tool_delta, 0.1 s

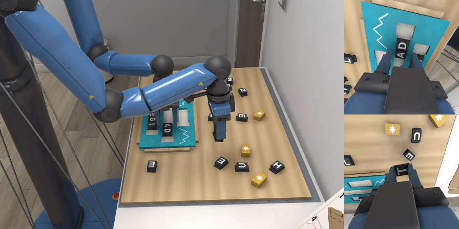R 109 683 810, 5 100 -2, 10 -3 -99, 33. L -62 742 950, -1 100 0, -100 -1 2, 49. Base. Camera 1590, -3 60 80, 100 6 0

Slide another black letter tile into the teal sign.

R483467509492501534492 L446504499500500504500 B500500500
